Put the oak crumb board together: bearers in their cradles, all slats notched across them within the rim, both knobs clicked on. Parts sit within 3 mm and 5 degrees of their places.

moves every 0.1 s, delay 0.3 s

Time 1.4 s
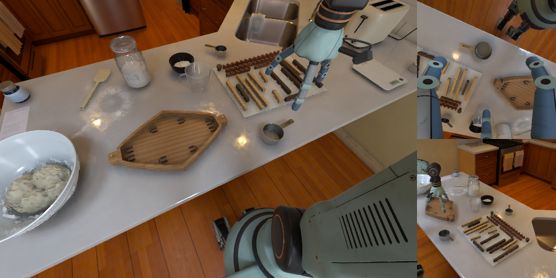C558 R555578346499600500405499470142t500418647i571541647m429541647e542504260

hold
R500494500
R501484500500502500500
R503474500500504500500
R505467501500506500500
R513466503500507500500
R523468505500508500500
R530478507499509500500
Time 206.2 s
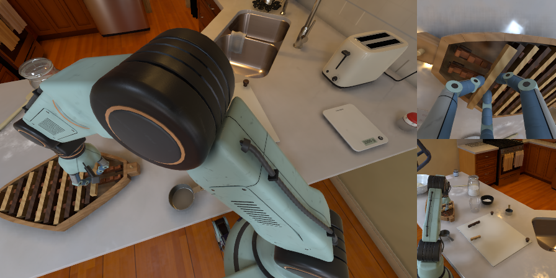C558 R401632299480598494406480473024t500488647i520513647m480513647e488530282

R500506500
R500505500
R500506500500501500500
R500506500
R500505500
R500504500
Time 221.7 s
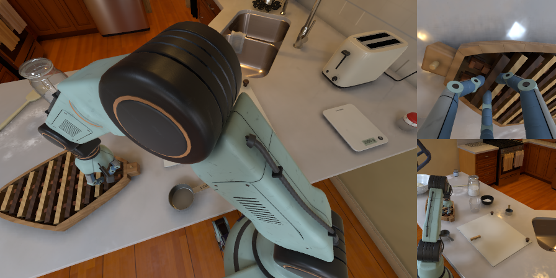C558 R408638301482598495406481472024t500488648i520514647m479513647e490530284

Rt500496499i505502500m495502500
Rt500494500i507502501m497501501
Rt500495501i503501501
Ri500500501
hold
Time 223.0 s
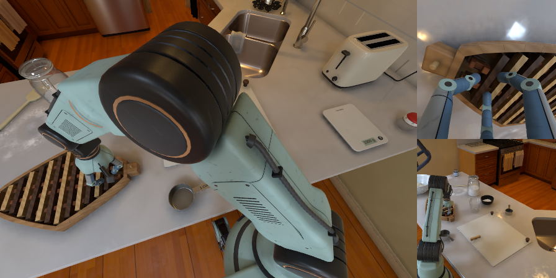C558 R408637301482598495406481472037t500479648i524516647m475516648e490529284

R523475508500501499500t500501499
R538480514500502498500i501500500m499499500
R550487518501503497500t500501499m499499500
R556493520501504496500t500501500
R559497521501504496500
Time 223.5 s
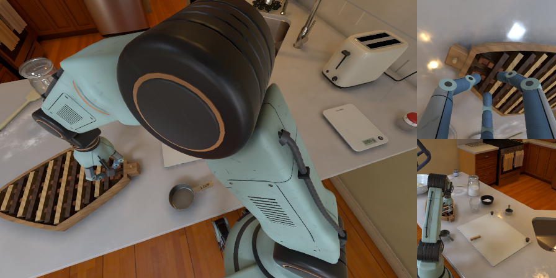C558 R417627305483598495405482474037t500480647i525515647m475516647e499522283

R559499521501504496500
R559500521501505495500
R559500521501505495500
R559500521501504495500
R559501521500504495500
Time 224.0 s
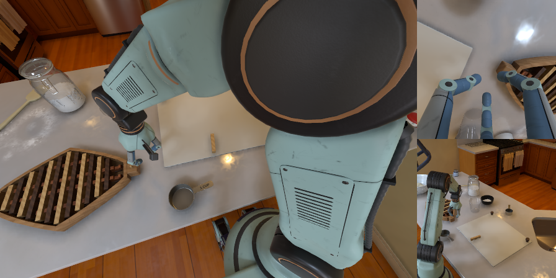C558 R451625318489599498402489482036t500481647i525515647m474515647e518513282

R559502522500504495500
R558503522501504495500
R556504521501504495500
R549508517501504495500
R542513515
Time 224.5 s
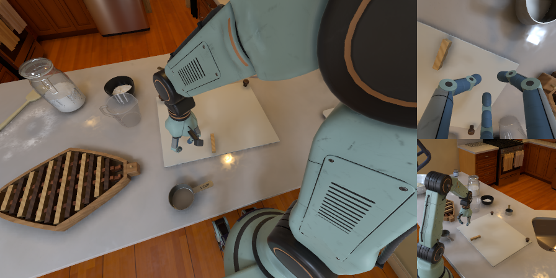C558 R480625329495600500401495489036t500481647i525515647m474515647e531509279

R528516511500501498500
R514519505
R504515502
hold
hold
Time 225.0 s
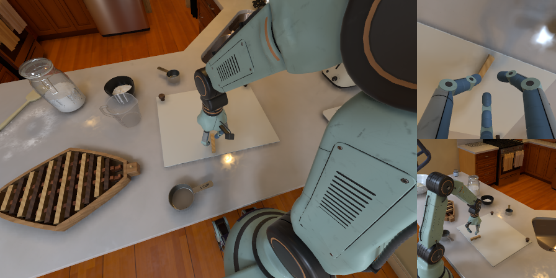C558 R499633336499600500400499493036t500481647i525515647m474515647e533509282

R500501500
R500506501
R500511501
R501514501
R501515500
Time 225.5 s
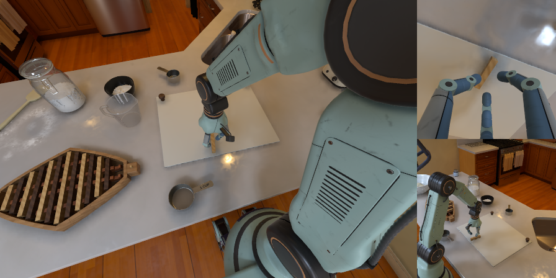C558 R499635336500600500400500493036t500481647i525515647m474515647e532510284

R500512500501500500500
R500509500
R500505500
hold
hold
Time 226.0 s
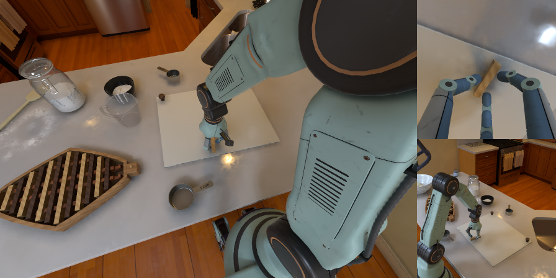C558 R499642336500600501400500493036t500481647i525515647m474515647e530512288

Rt500504501i496497500m504497500
hold
Rt500504501i496497500
Rt500506499i497498500m504498500
Rt500507499
Rt500508498i497498499m504497500
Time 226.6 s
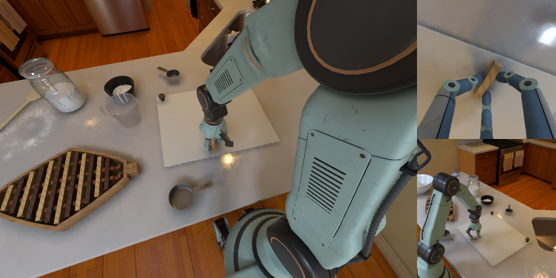C558 R499642336500600501400500493028t500484648i522513647m478513647e530512289

Rt500509497i495496498m504496499
Rt500511495i494494497m504494498
Rt500512493i495492497m504492497
Rt500512494i496491497m504491497
hold
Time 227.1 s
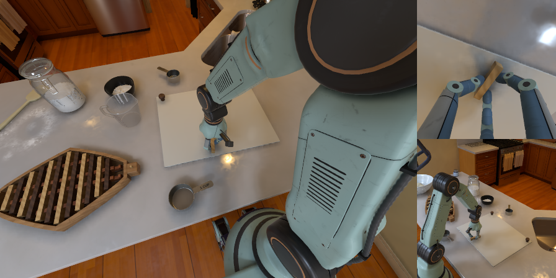C558 R499642336500600501400500493025t500488648i520514647m480514647e530512289

hold
R500489500
R499477499
R493469497
R483467494500499500500
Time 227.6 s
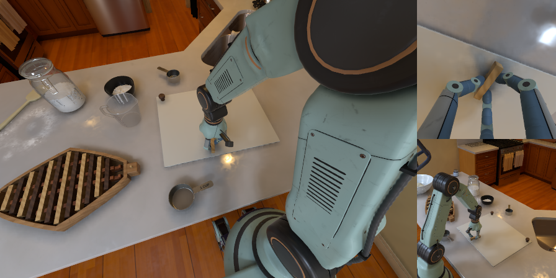C558 R499641336500600501400500493024t500488648i520513647m480513647e530512287

R467474489499498501500
R453483483499497503500
R446491480499496504500
R443495479499495505500
R442498479499495506500
